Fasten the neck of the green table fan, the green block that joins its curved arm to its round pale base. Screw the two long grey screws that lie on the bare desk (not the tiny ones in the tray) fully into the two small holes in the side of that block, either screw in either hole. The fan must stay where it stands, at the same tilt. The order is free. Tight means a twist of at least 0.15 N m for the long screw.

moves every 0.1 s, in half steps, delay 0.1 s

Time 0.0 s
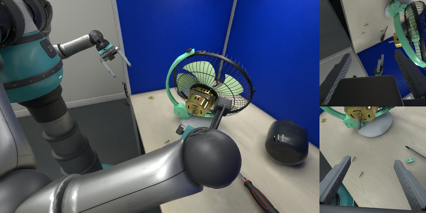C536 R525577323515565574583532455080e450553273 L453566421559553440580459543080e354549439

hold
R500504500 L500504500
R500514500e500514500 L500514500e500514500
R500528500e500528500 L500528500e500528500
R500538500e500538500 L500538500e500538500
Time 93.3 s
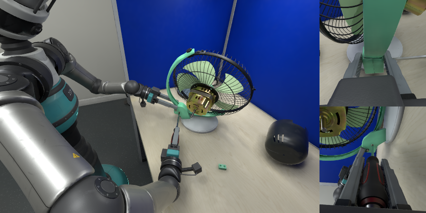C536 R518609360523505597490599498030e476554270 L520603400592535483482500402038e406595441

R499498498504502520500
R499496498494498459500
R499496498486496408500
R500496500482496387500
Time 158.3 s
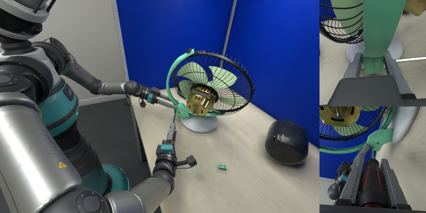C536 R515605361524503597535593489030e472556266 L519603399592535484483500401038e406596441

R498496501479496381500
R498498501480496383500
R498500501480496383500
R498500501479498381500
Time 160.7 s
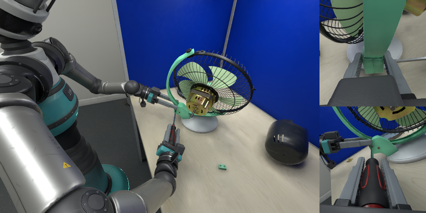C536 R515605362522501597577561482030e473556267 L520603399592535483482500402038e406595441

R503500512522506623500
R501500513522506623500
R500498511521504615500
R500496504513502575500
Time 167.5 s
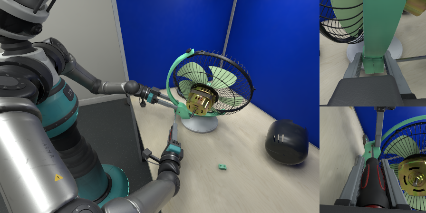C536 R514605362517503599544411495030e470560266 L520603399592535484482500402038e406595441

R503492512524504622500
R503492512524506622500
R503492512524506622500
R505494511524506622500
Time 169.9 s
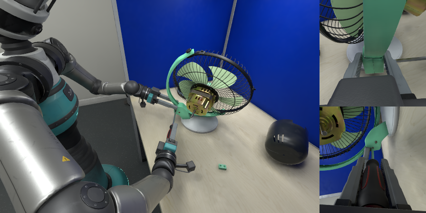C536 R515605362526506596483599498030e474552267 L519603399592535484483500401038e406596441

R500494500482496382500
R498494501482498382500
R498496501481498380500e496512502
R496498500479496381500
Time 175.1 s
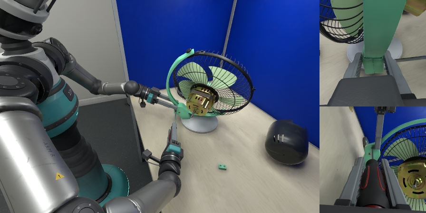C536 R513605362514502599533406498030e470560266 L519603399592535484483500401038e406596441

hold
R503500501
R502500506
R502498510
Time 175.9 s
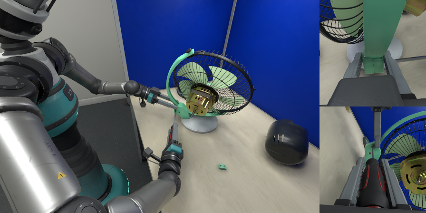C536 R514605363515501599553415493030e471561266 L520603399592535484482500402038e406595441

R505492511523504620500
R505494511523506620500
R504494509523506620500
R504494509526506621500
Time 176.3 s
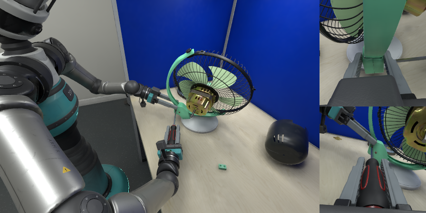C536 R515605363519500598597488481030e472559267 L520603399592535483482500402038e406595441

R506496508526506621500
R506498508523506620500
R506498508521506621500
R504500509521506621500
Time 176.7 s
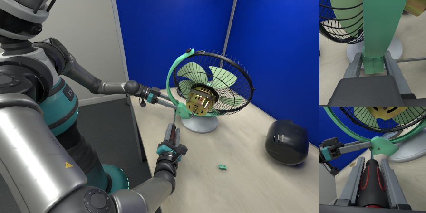C536 R515605363524500597570570483030e474557268 L520603399592535483482500402038e406595441

R502500510521506621500e515480509
R502500510522506623500e512482508
R500500511523504614500e506490504
R499500509514504572500e503498503
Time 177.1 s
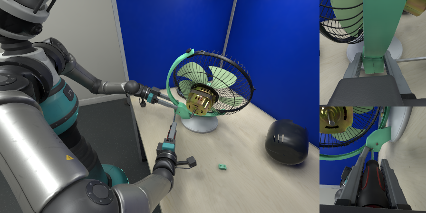C536 R516605363526505596490599497030e475552268 L520603399592535483482500402038e406595441

R499496509508502529500e501502502
hold
hold
R499496503503502501500
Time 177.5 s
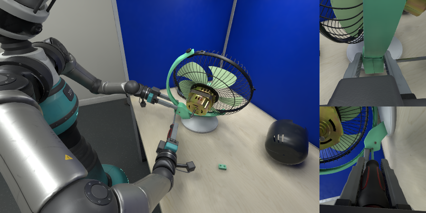C536 R516606363526507596469595502030e475552268 L520603399592535483482500402038e406595441

R498496496500502494500
R500494496494500459500
R501494497488498418500
R500494500485498400500
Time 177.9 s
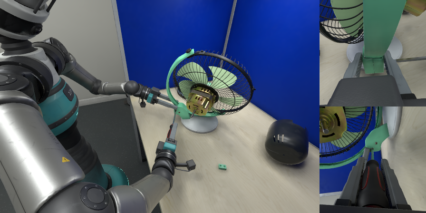C536 R516605362527506596489599497030e474552267 L519603399592535484483500401038e406596441

R500494500485498396500
R500494500485498396500
R498496501484498397500
R496496502484498397500
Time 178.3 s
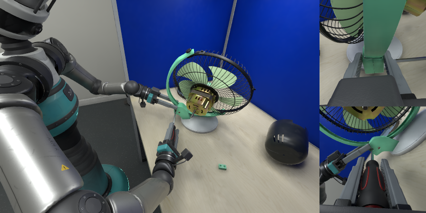C536 R515604362526499597561578484030e472557267 L519603399592535484483500401038e406596441

R496498502484498403500
R498498501490500439500
R500500500495500478500
hold
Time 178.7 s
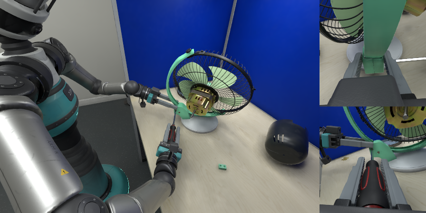C536 R515604363522497597593532480030e471559267 L519603399592535484483500401038e406596441

hold
R502502506
R503502512503502501500 L500500494
R504502516 L499500492
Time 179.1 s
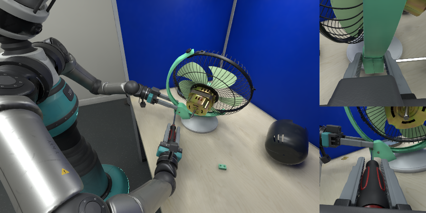C536 R515604363522496597593531480030e472559267 L520603399592535484483500401038e406596441

R506500519 L497500488
R505500522e512498513
R505498522500502506500e511498511 L495500483
R505498524503504529500
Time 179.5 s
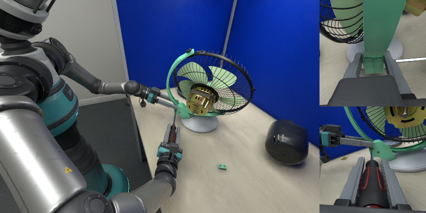C536 R515605363522496597593531480030e472560268 L520603399592535484482501402038e406595441

R506498521509504555500
R506498521512504566500
R506496521512504571500
R506496521512506571500
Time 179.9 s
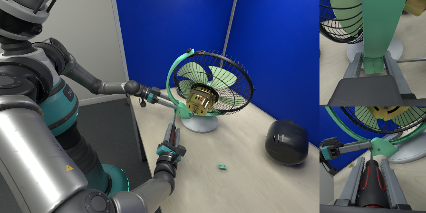C536 R516605363525498597575564483030e473559268 L520603400592535484483501402038e406596441

R506498521512506566500
R506498521509504544500
hold
hold
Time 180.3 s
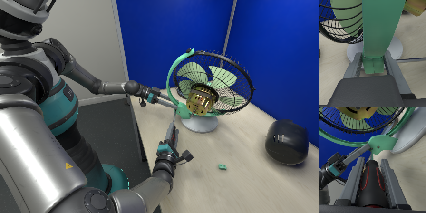C536 R516606363527500596546588488030e473557268 L520603400592535484483501402038e406596441

hold
R505496522502504521500
R505496524505504534500
R505496524504504526500
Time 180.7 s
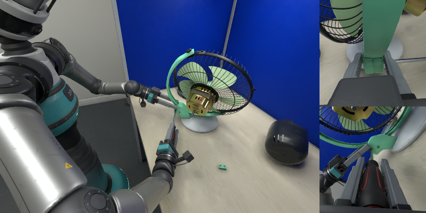C536 R516605363527501596539591488030e473557268 L520603400592535484483501402038e406596441

hold
R503496523500502506500
hold
hold
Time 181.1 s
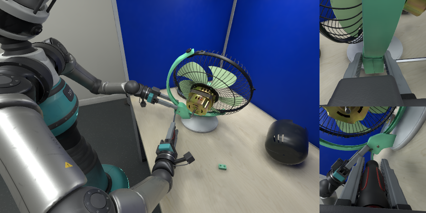C536 R516606363528501596532594490030e474556268 L520603400592535484483501402038e406596441

R505498522504502526500
R505498522510504550500
R505498522509504559500
R503498523510504561500
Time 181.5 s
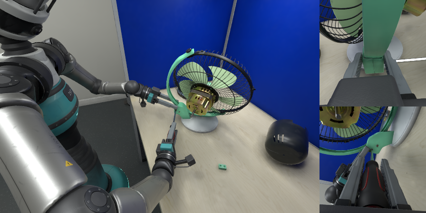C536 R516606363528503596511599494030e474556268 L520603400592535484483501402038e406596441

R503500523511504563500
R503500523511504558500
R503498523506502536500
hold
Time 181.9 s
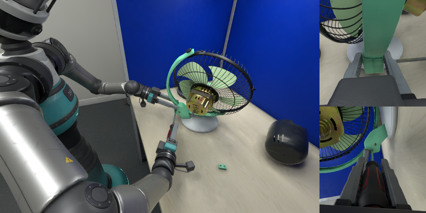C536 R516607363528506596471596502030e475554268 L520603400592535484483501402038e406596441

R501494523501500502500
hold
hold
R499494513499500498500 L495500483
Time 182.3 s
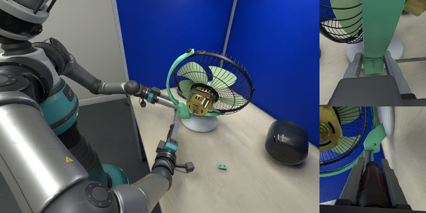C536 R516607363529507596468595503030e475553268 L520603400592535484483501401038e406596441

R500496504499502498500 L497500486
R499496498499502498500 L497500488
R500496494497502493500 L498500490
R500496494495502466500
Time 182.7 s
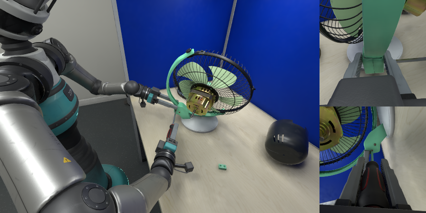C536 R516606363529507595469595502030e474553267 L520603399593535485484501401038e406596440

R501496497490500433500
R501494497484498407500
R497494499479496392500
R496494500479496385500e501516508
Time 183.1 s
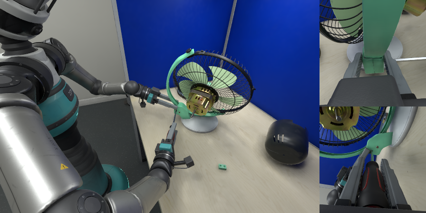C536 R516605362531502595522597491029e472555266 L520603399593535485484501401038e406596440

R496496502482496393500
R498498501488496434500
R500500500495498476500
R500498500
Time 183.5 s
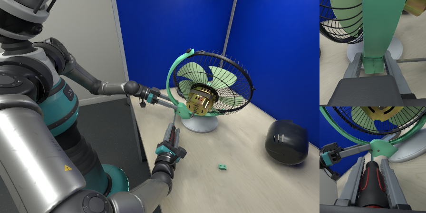C536 R516605363527496596574565482029e472558267 L520603399593535485484501401038e406596440

hold
hold
R497498499
hold
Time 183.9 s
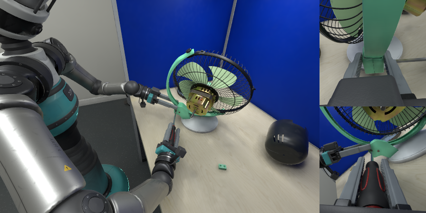C536 R515604363527496596574565482029e472558267 L520603399593535485484501401038e406596440

R498498501
R499498503
R500500506
R501500508
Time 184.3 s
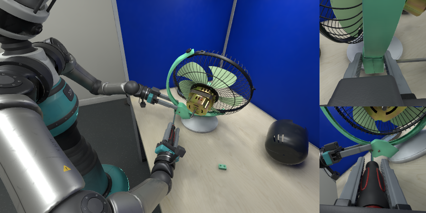C536 R515604363527497596574565481029e472558267 L520603399593535485484501401038e406596440

R502500510 L498500490
R504500516 L497500488
R505500522 L496500484
R504500524500500500500 L495500483
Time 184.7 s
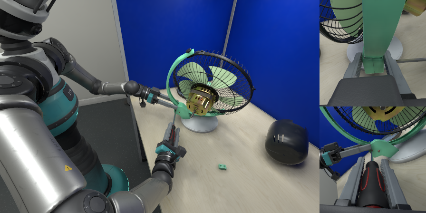C536 R516604363527496596573566482029e473558268 L520603399593535484483501401038e406596441

R505500524503502518500
R505500524504502537500
R505500524506504547500
R505500524506504547500
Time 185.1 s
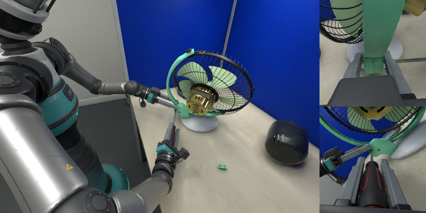C536 R516605363528497596560578485030e473558268 L520603400592535484483501401038e406596441

R505498524504502531500
hold
hold
R503498523503502523500
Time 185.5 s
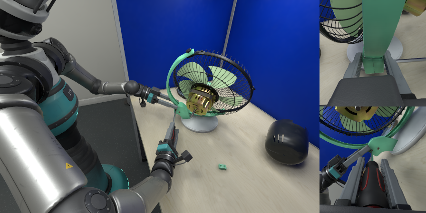C536 R516605364529499596545588487029e473557268 L520603400592535484483501401038e406596441

R505500524505504539500
R505498524504502531500
L495500478
R503498523
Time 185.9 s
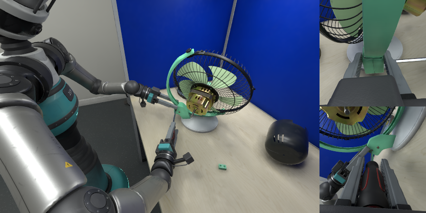C536 R516605364529501596529595490029e474556268 L520603400592535484483501401038e406596441

hold
hold
R502498514 L495500483
R500496506 L496500484
R498496496 L497500486
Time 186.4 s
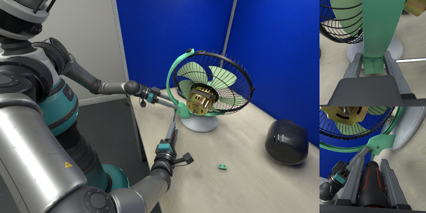C536 R516605364530501595529595490029e473556267 L520603400592535484483501401038e406596441

R497498488 L498500490
R497498482
R496500476501500497500
R496498474496500476500
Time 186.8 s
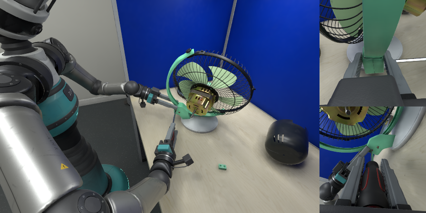C536 R515605361530501595528596490029e472555266 L520603399593535485484501401038e406596440

R493498473490498450500
R495496476487498425500
R494498479484496409500
R493498483485496405500
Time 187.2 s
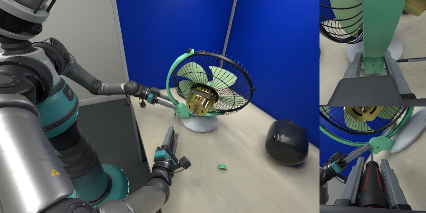C536 R514604356529498596558580484029e470556263 L520603399593535485484501401038e406596440

R493496488486496413500
R495498493491498445500
hold
hold
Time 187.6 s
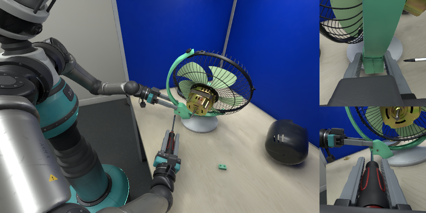C536 R513604353524494597592532480029e468557263 L520603399593535485484501401038e406596440

R501498502500500500500
R501498502498500494500
R500500511494500470500
R501500519491498441500
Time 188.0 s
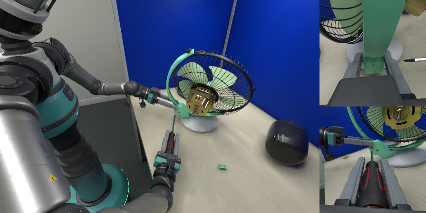C536 R513604353523495597593530479029e468557263 L520603399593535485484501401038e406596440

R502500527488496423500
R501500528486498419500
R500500526489498435500e512504514
R501502519491498456500
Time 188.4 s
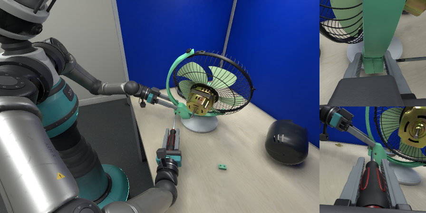C536 R513604359518494598594472481029e471560266 L520603399593535485484501401038e406596440

R502500510495500478500
hold
R499500498500500500500
hold
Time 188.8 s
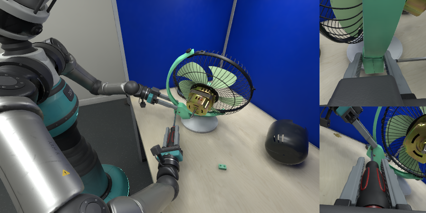C536 R513604361516495598589458483029e471561267 L520603399593535485483501401038e406596440

hold
R500498504
R499498507
R499498509
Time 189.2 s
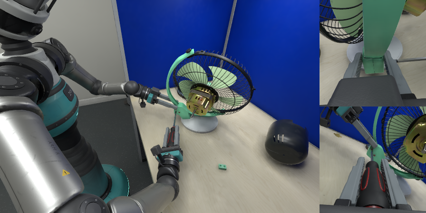C536 R513604361516495599589458483029e471560267 L520603399593535485483501401038e406596440

R501500508
R502500510
R502500510
R503500514 L498500490
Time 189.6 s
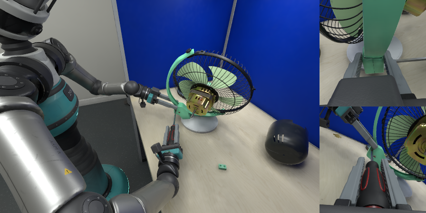C536 R514604363516495599589458483029e472561268 L520603399593535485483501401038e406596440

R504500520 L497500486
R505500524 L497500482
R505498528500500506500 L495500478e504498498
R505494528505502528500 L495500476e503500497
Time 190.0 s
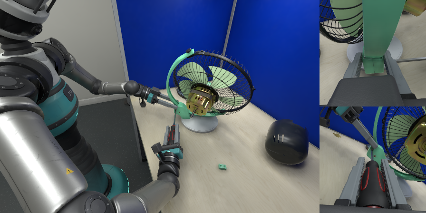C536 R514605364516495599589458483030e472561269 L520603399592535484483501401038e406596441

R505492528512502556500
R506492526515504574500
R506492526517504584500
R508492525519504587500
